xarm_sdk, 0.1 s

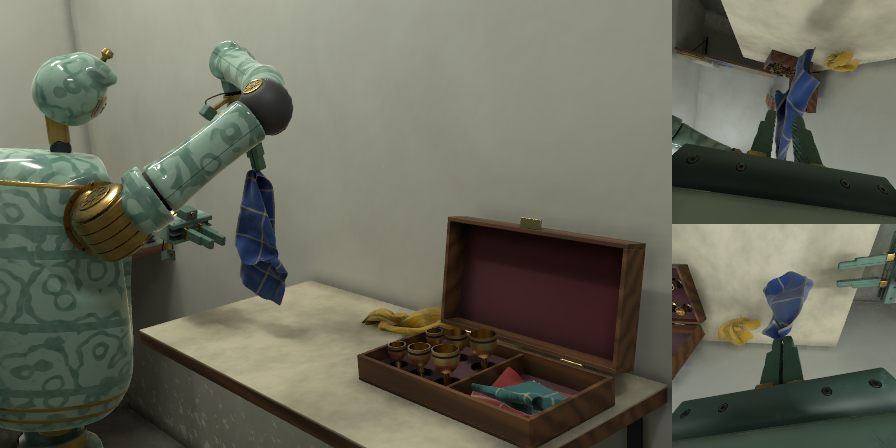R 478 -49 363, 16 -2 -99, -29 96 -6, 1. L 416 64 197, 20 -95 -25, 98 21 0, 22. Base. Camera -373 -1504 586, 57 80 -21, 80 -59 -8
right.set_servo_cartesian([478.4, -48.9, 363.4, -176.5, 8.4, -162.9])
right.set_gripper_position(11)
left.set_servo_cartesian([416.1, 63.6, 196.5, 179.3, 75.5, 101.4])
left.set_gripper_position(169)
base.move(0.0, 0.0, 0.0)

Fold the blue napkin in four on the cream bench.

right.set_servo_cartesian([478.5, -49.1, 363.3, -176.5, 8.4, -162.9])
right.set_gripper_position(0)
left.set_servo_cartesian([413.1, 48.0, 205.5, 178.5, 75.6, 102.5])
